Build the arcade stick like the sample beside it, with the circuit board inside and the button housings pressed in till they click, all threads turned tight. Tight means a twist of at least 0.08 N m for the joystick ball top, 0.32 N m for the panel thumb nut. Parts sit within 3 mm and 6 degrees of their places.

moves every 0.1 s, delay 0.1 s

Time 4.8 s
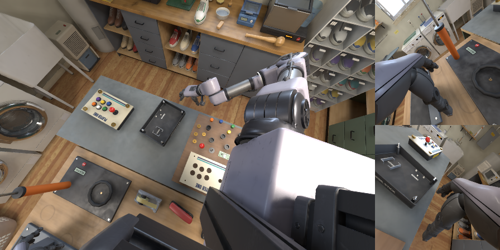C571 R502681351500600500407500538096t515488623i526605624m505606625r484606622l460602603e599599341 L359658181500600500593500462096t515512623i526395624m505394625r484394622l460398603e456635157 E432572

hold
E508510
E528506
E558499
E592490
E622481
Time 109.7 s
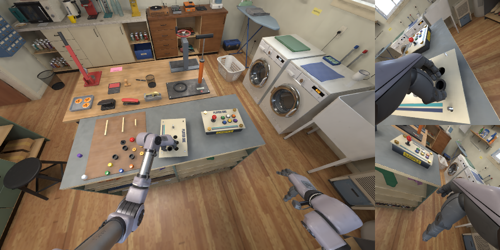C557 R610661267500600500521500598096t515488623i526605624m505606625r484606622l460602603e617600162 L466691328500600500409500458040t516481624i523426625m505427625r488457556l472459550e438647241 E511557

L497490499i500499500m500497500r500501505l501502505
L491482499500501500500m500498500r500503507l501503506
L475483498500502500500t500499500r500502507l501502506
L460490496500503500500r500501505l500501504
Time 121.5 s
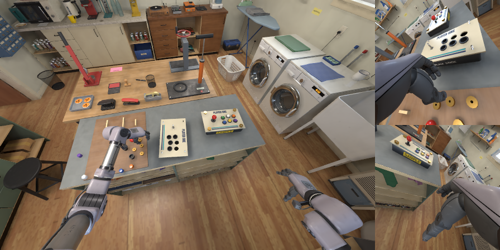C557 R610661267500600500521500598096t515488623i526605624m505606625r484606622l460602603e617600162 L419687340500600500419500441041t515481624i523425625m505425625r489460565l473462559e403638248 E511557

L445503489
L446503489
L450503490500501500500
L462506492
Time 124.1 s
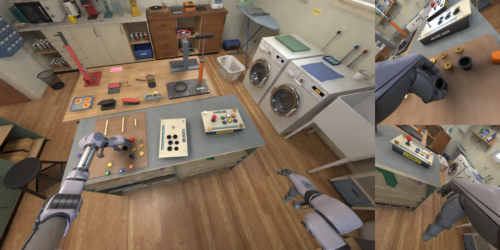C557 R610661267500600500521500598096t515488623i526605624m505606625r484606622l460602603e617600162 L386699334500600500420500440031t515477624i523430625m505430625r489460565l473462559e385628247 E511557

L500500500500499500500t500501500i500504500m500504500
L499500500500499500500t500496499i500501500m500501499
L500500500500498500500t501488497i500504499m500504498r500500498l500500498
Lt502479494i500506498m500507497r500500497
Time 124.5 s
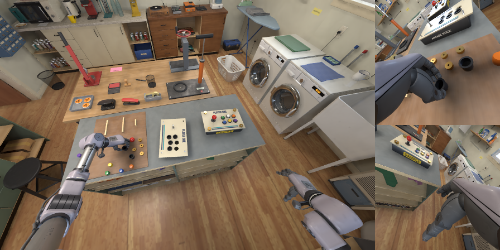C557 R610661267500600500521500598096t515488623i526605624m505606625r484606622l460602603e617600162 L386699334500600500421500438029t515477624i522432625m505433625r489460565l473462559e385628246 E511557

L500500500500499500500t502479494i499509498m500509497l500500497
L500498500500499500500i499510498m500510497r500500497
L502489500r500500497l500500498
L507479501i499510497l500500498
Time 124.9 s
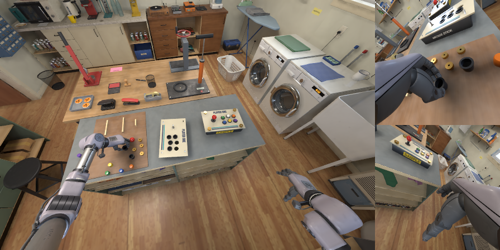C557 R610661267500600500521500598096t515488623i526605624m505606625r484606622l460602603e617600162 L387699334499600500423500437026t516473623i522432625m505433625r489459562l473462556e385628245 E511557

L522477502t501481495r500499497l500500498
L537481502
L548487503500501499500r500499497l500499498
L552490504
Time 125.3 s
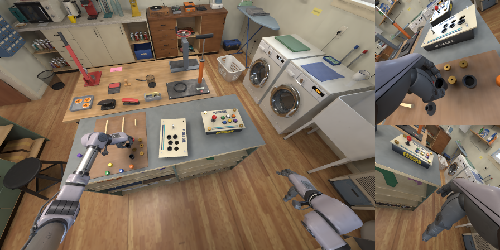C557 R610661267500600500521500598096t515488623i526605624m505606625r484606622l460602603e617600162 L398690335499600500423500437026t515474624i522432625m505433625r488459558l473462554e384629242 E511557

L554492505500501500500
L554493505500501500500r500499499l500499498
L554493505
L553494504500501500500
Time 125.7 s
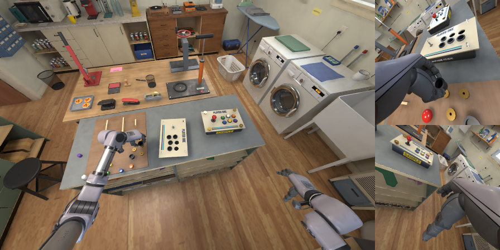C557 R610661267500600500521500598096t515488623i526605624m505606625r484606622l460602603e617601162 L420686336500600500422500438026t515474624i522432625m505433625r488458556l472461552e397637242 E511557

L554493504500502500500
L553493504
L553493504499501500500
L554493504499501500500
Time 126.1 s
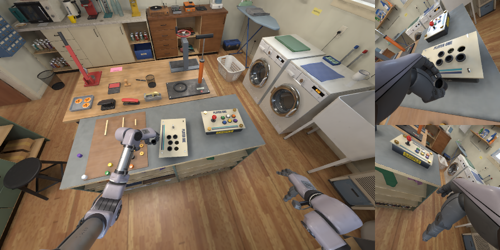C557 R610661267500600500521500598096t515488623i526605624m505606625r484606622l460602603e617601162 L443684338500600500421500439026t515474624i522432625m505433625r488457556l472461551e416643245 E511557

L553493504500501500500
L552494504
L550496504500502500500
L547498504
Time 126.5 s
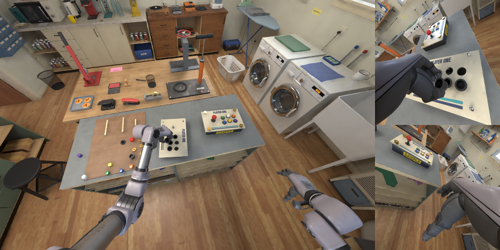C557 R610661267500600500521500598096t515488623i526605624m505606625r484606622l460602603e617601162 L465681339500600500420499440026t515474624i522432625m505433625r488457556l472461551e437644247 E511557

L534505503
L519512501
L507510501
Lt503481495l500499500
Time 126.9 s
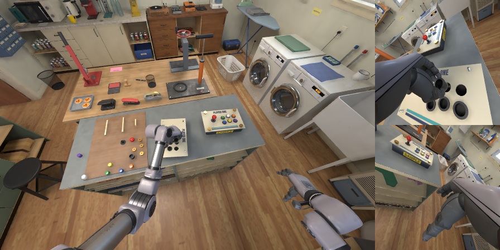C557 R610661267500600500521500598096t515488623i526605624m505606625r484606622l460602603e617601162 L478684340499600499419499441026t515474624i522432625m505433625r488457556l472461551e450642249 E511557

L500500500
hold
hold
L500503500
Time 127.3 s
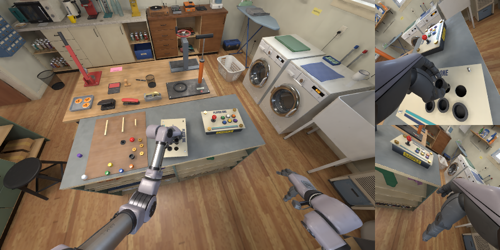C557 R610661267500600500521500598096t515488623i526605624m505606625r484606622l460602603e617601162 L478684340500600500419499441026t516474624i522432625m505433625r488457556l472460551e451642249 E511557

L500505500
L500506500
L499505501
L500506501
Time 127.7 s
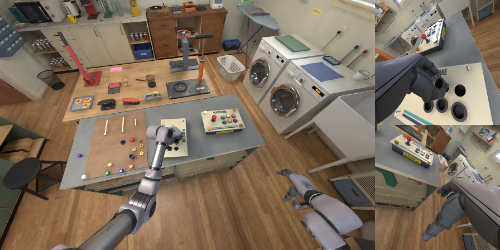C557 R610661267500600500521500598096t515488623i526605624m505606625r484606622l460602603e617600162 L478686340500600500419499441026t516474624i522432625m505433625r488457556l472460551e450642248 E511557

L500505500
L500504499
L500503500
L500503500
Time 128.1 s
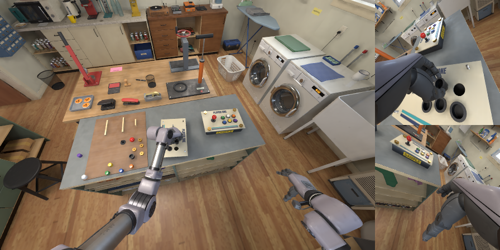C557 R610661267500600500521500598096t515488623i526605624m505606625r484606622l460602603e617600162 L478688340500600500419499441026t516474624i522432625m505433625r488457556l472460551e450642248 E511557

L500502500
L500503500
L500504500
L500505500
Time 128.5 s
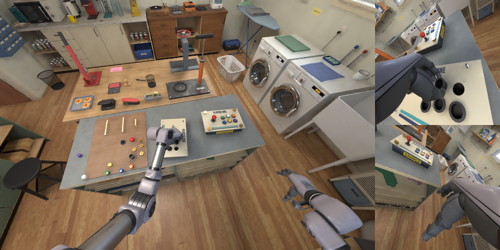C557 R610661267500600500521500598096t515488623i526605624m505606625r484606622l460602603e617600162 L478689340500600500419499441026t516474624i522432625m505433625r488457556l472460551e450642248 E511557

L500505500
L500505500
L500503500
L500502500
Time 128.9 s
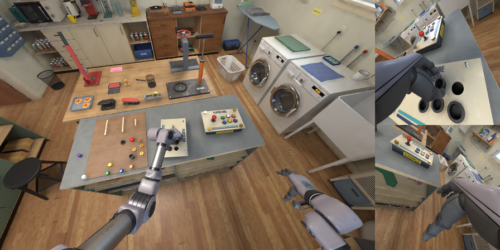C557 R610661267500600500521500598096t515488623i526605624m505606625r484606622l460602603e617600162 L478691340500600500419499441026t516474624i522432625m505433625r488457556l472460551e450642248 E511557

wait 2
Lt501485496i499507498m500507497
L500500500500499500500t500495499i500502499m500502499
Lt500501500i500499500m500499500
L500500500500501500500
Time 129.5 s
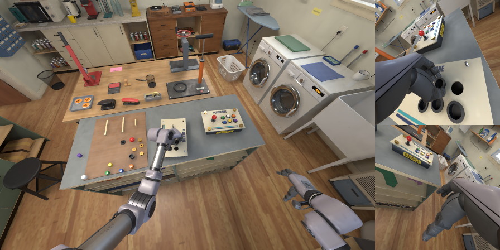C557 R610661267500600500521500598096t515488623i526605624m505606625r484606622l460602603e617600162 L478691340500600500420499441028t515475624i522431625m505432625r488457556l472460551e450642248 E511557

L500500500500501500500t500501500
L500500500500499500500i500499500m500499500
Lt500503500i500497500m500497500
Lt500503500i500496500m500496500
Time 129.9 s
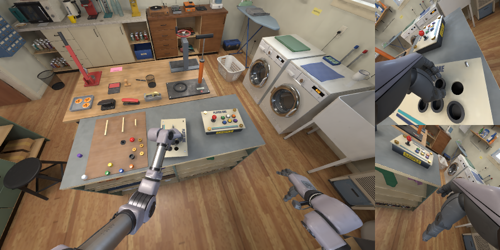C557 R610661267500600500521500598096t515488623i526605624m505606625r484606622l460602603e617600162 L478691340500600500420499440032t515477624i523430625m505430625r488457556l472460551e450642248 E511557

Lt500503500i500498500
Lr500501503l500501503
L499499500t500502500i500499500m500498500r500501505l501502505
L497490499t500502500i500498500m500498500r500501505l501502506
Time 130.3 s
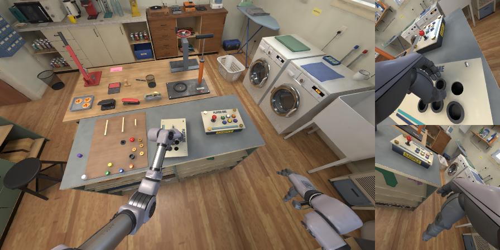C557 R610661267500600500521500598096t515488623i526605624m505606625r484606622l460602603e617600162 L478691340500600500420499440037t515479624i523427625m505427625r488458559l473461554e450642248 E511557

L492482497r500501505l500501505
L478483494r500501505l500501503
L463491489r500501504l500500502
L453498486
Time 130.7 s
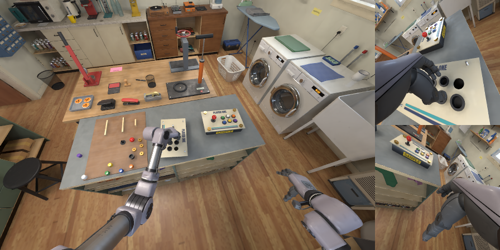C557 R610661267500600500521500598096t515488623i526605624m505606625r484606622l460602603e617600162 L471685338500600500420500440040t515481624i523425625m505425625r489459564l473462558e447644247 E511557

L451501485l500500501
L450503485
L451503485500501499500
L451503486
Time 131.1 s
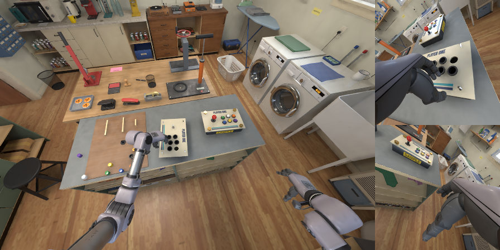C557 R610661267500600500521500598096t515488623i526605624m505606625r484606622l460602603e617600162 L451686332500600500420500440041t515481624i523425625m505425625r489460566l473462559e428647241 E511557

L450502486
L450503485
L450503485
L450503485
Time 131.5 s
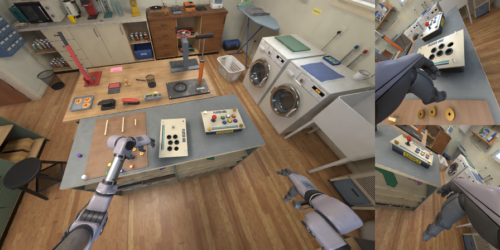C557 R610661267500600500521500598096t515488623i526605624m505606625r484606622l460602603e617600162 L430687326500600500419500441041t515481624i523425625m505425625r489460566l473462559e405643235 E511557

L450502485
L454502486
L458504488
L467507491
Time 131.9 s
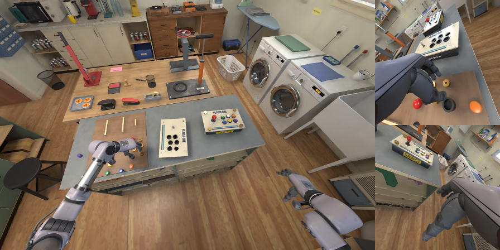C557 R610661267500600500521500598096t515488623i526605624m505606625r484606622l460602603e617600162 L408688320500600500419500441041t515481624i523425625m505425625r489460566l473462559e379630228 E511557

L479509494
L490507497
hold
L500500500500501501500
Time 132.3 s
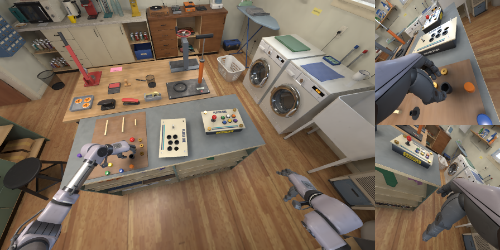C557 R610661267500600500521500598096t515488623i526605624m505606625r484606622l460602603e617600162 L402691318501600500419500441041t515481624i523425625m505425625r489460566l473462559e376627227 E511557

hold
L500500500500500500500
hold
L500500500
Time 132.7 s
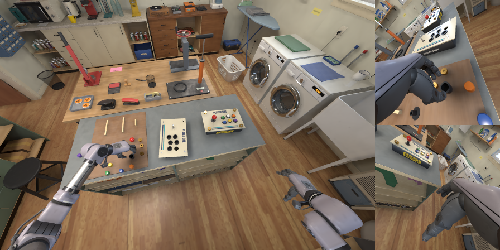C557 R610661267500600500521500598096t515488623i526605624m505606625r484606622l460602603e617601162 L402691318500600500419500441041t515481624i523425625m505425625r489460566l473462559e376627227 E511557

hold
hold
hold
L501500500
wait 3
L500509500
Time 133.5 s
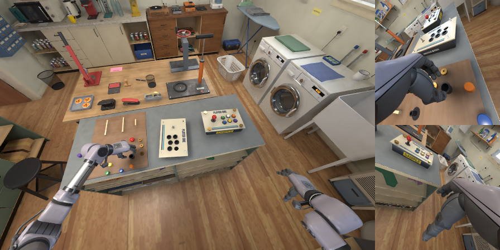C557 R610661267500600500521500598096t515488623i526605624m505606625r484606622l460602603e617601162 L402691318500600500419500441041t515481624i523425625m505425625r489460566l473462559e376628227 E511557

L500517500
L500518500
L499514500
L500511500
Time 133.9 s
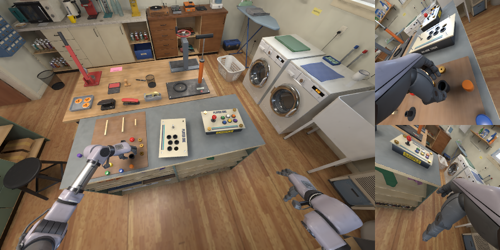C557 R610661267500600500521500598096t515488623i526605624m505606625r484606622l460602603e617601162 L402696318500600500419500441041t515481624i523425625m505425625r489460566l473462559e379630227 E511557

L500507500
L500504500
hold
L500500500
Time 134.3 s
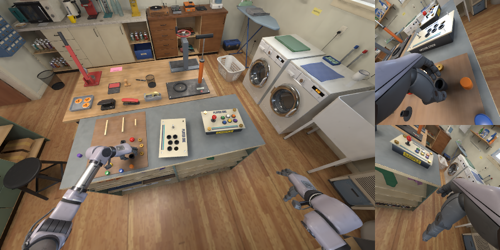C557 R610661267500600500521500598096t515488623i526605624m505606625r484606622l460602603e617601162 L402699318500600500419500441041t515481624i523425625m505425625r489460566l473462559e381632228 E511557

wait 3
Lt500497500i500502500m500503500
L500500500500499500500t500495500i500504500m500505500
L500500500500498500500
L500500500500498500500t500496500i500504500m500505500
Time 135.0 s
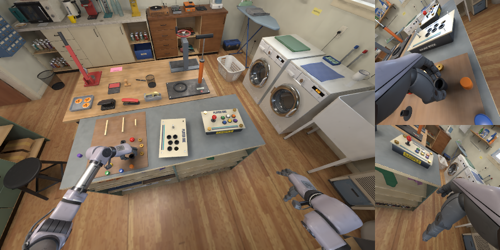C557 R610661267500600500521500598096t515488623i526605624m505606625r484606622l460602603e617600162 L402699318500600500420500440033t515477624i523429625m505430625r489460566l473462559e381632228 E511557

Lt500497500i500504500m500505500
L500500500500499500500t500497500m500505500
L500500500500498500500t500501500i500504500m500499500
Lt500495499i500501500m500502499
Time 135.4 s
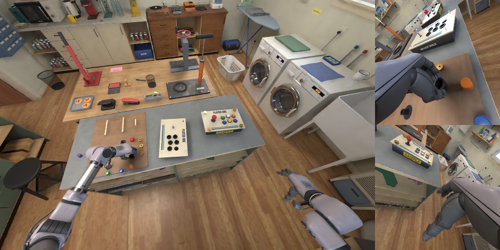C557 R610661267500600500521500598096t515488623i526605624m505606625r484606622l460602603e617600162 L402699318500600500421500439030t515477625i522431625m505432626r489460566l473462559e381632227 E511557

L500500500500499500500t501487497i500504499m500506498r500500498l500500498
L500500500500499500500t501480495i500506498m500509497r500500497
L500500500500498500500t501485496m500508497l500500497
L500498500m500509497r500500497
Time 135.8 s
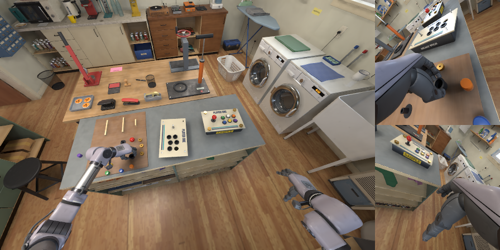C557 R610661267500600500521500598096t515488623i526605624m505606625r484606622l460602603e617600162 L402699318500600500422500437027t515474624i522432625m505432625r489460563l473462558e381632227 E511557

L502489500500499500500r500500497l500500498
L505478501l500500498
L518474503r500500497l500500498
L534476505500501500500
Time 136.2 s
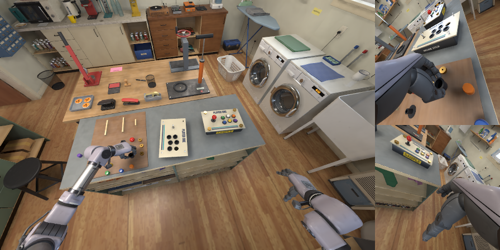C557 R610661267500600500521500598096t515488623i526605624m505606625r484606622l460602603e617600162 L405692319500600500423500436027t515475624i522432625m505432625r489460560l473462555e379631226 E511557

L546482506r500499497l500499498
L551486507500501500500
L553489508500502500500
L553490509r500499499l500499498
